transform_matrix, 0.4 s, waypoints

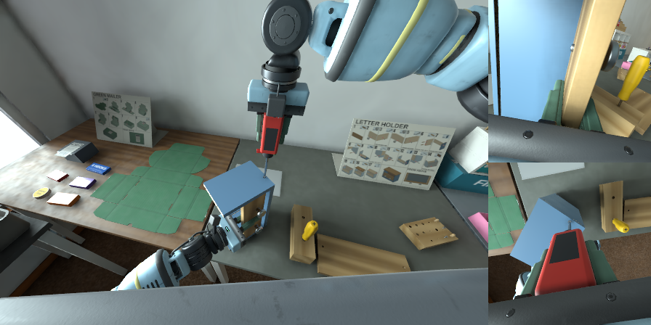R 443 -85 1192, 1 1 -100, -22 -98 -1, 42. L 390 -55 906, 51 -86 -1, -86 -51 0, 16. Base. Head -3 45. Camera 123 -4 1424, 71 -4 -70, -5 -100 0
right matrix: 0.976 -0.217 0.011 0.443 -0.217 -0.976 0.008 -0.085 0.009 -0.011 -1.000 1.192; gripper: 0.042
left matrix: 0.004 -0.858 0.514 0.390 -0.007 -0.514 -0.858 -0.055 1.000 -0.001 -0.008 0.906; gripper: 0.016
base: 0.000 0.000 0.000
head: -0.052 0.778

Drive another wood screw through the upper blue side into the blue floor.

right matrix: 0.974 -0.228 -0.002 0.442 -0.228 -0.974 0.000 -0.086 -0.002 0.000 -1.000 1.180; gripper: 0.032
left matrix: 0.001 -0.858 0.514 0.390 -0.007 -0.514 -0.858 -0.055 1.000 -0.002 -0.006 0.906; gripper: 0.000
